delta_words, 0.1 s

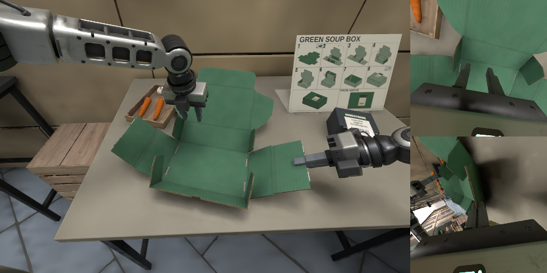R 248 381 273, -81 56 19, 55 83 -12, 2. L -40 348 425, 11 97 21, 97 -6 -23, 36. Base. Head 11 46. Camera 479, 0 72 70, 100 0 0

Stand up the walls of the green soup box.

R right 3 up 2 away 1 tipnear 1 tipright 3 close 2 L right 0 B500500500 E500499
